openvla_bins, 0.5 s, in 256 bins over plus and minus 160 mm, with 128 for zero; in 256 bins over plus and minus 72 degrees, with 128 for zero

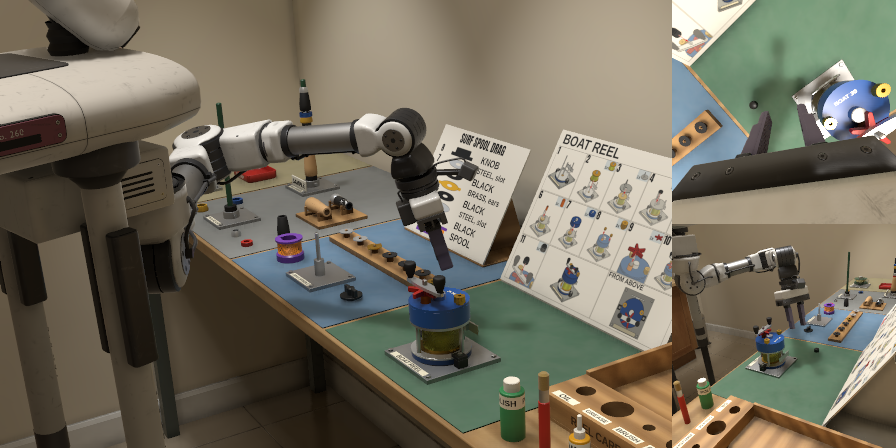R 177 55 1743, 33 89 30, 5 31 -95, 37. Camera 744, -8 -95 -31

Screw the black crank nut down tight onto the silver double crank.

138 169 198 131 143 155 86
